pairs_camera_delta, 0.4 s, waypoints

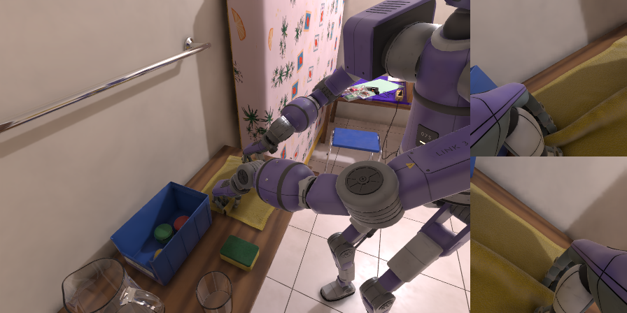R 72 48 955, 5 81 59, -89 -22 39, 28, tips 15 20 124, 21 63 126, 4 63 125, -12 56 122. L -20 159 812, 10 74 66, 89 23 -39, 21, tips 15 -24 125, 21 -58 126, 4 -62 125, -12 -58 122. Camera 622, -7 -81 -59

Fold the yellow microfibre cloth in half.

R: position x=+1 y=+3 z=+3 rotation rx=+0.3 ry=-0.5 rz=+0.1 grip=-17 thumb thumb_x=+1 thumb_y=+10 thumb_z=+0 index index_x=+0 index_y=-9 index_z=+0 middle middle_x=+0 middle_y=-8 middle_z=+0 ring ring_x=+0 ring_y=-8 ring_z=+0 | L: position x=+1 y=+5 z=+1 rotation rx=+0.1 ry=+0.0 rz=-0.5 grip=-19 thumb thumb_x=+0 thumb_y=-11 thumb_z=-1 index index_x=+0 index_y=+10 index_z=-1 middle middle_x=+0 middle_y=+8 middle_z=+0 ring ring_x=+0 ring_y=+9 ring_z=+0
